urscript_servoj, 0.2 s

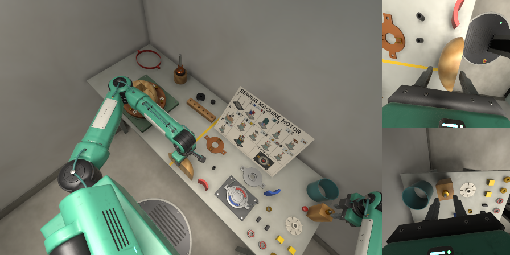R joints 97 52 -98 62 -85 90 -89, 702 -512 174, 0 0 -100, -99 -15 0, 34. L joints 86 38 -90 128 86 -90 0, 424 112 122, 0 0 -100, -100 0 0, 68. Torso joints 572. Base. Camera 204 -102 1015, 36 31 -88, 70 -71 4
servoj([1.6966, 0.9129, -1.7061, 1.0890, -1.4856, 1.5686, -1.5502]) # right
rq_move(175) # right
servoj([1.5093, 0.6693, -1.5656, 2.2289, 1.5079, -1.5746, -0.0079]) # left
rq_move(97) # left
set_torso([0.572])
set_base([0.000, 0.000, 0.0000])

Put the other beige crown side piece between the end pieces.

servoj([1.4534, 0.6682, -1.6046, 2.2192, 1.4283, -1.5412, -0.0127]) # left
set_base([0.000, 0.000, -0.0005])
